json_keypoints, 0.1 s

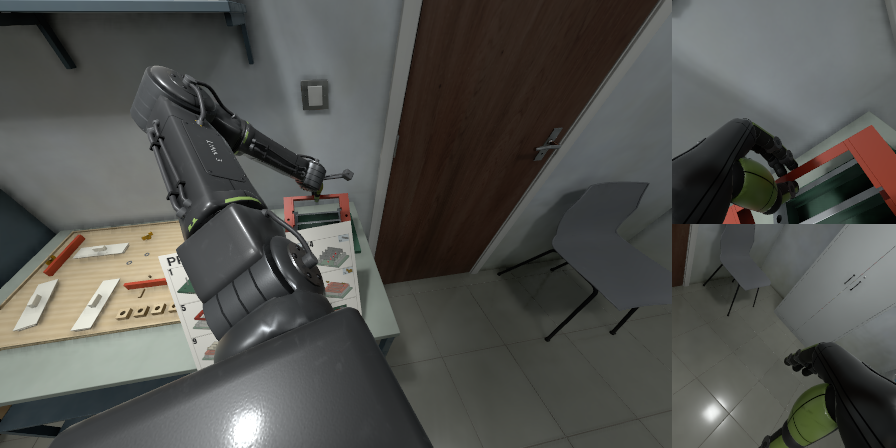R 330 -378 1211, 0 0 -100, 100 1 0, 96, tips 15 -12 123, 21 106 124, 4 106 125, -13 107 122, -28 104 102. L 254 692 966, 7 21 -98, -25 -94 -22, 8, tips 14 -33 125, 24 -55 126, 6 -56 125, -10 -43 56, -22 -41 51. Base. Head 66 43. Camera 54 77 1433, 30 67 -68, 91 -41 0
{"right": {"points": [329.2, -377.6, 1331.0, 271.7, -378.1, 1210.8, 387.7, -377.2, 1211.3], "thumb": [15.0, -12.1, 123.1], "index": [21.1, 105.7, 124.2], "middle": [4.0, 106.3, 125.3], "ring": [-12.5, 106.7, 121.6], "little": [-28.1, 104.4, 102.2]}, "left": {"points": [245.2, 667.0, 1083.0, 250.2, 678.8, 962.8, 257.1, 704.7, 968.8], "thumb": [14.3, -33.2, 124.5], "index": [24.2, -55.1, 125.7], "middle": [6.2, -56.3, 125.2], "ring": [-9.9, -43.2, 56.1], "little": [-21.7, -41.5, 50.7]}, "base": [0.0, 0.0, 0.000], "head": [1.150, 0.752]}

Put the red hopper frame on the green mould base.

{"right": {"points": [329.3, -377.6, 1331.0, 271.9, -378.0, 1210.7, 387.9, -377.1, 1211.3], "thumb": [14.9, -12.0, 123.1]}, "left": {"points": [253.0, 696.4, 1072.6, 254.4, 693.3, 952.2, 259.6, 712.6, 953.4], "thumb": [16.2, -57.4, 114.9], "index": [21.8, -46.7, 122.1], "middle": [5.6, -50.6, 123.5], "ring": [-10.0, -43.0, 56.0], "little": [-21.2, -41.1, 50.9]}}
